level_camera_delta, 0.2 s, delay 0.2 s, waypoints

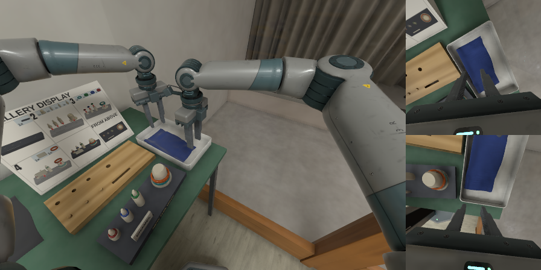R -34 426 421, 0 100 0, 51 0 86, 43. L -200 417 527, 0 100 1, 78 0 62, 41. Base. Head 7 43. Camera 567, 0 68 73, 100 0 0

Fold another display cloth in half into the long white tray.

R513472476500501500500 L501476472500465500500 B500500500
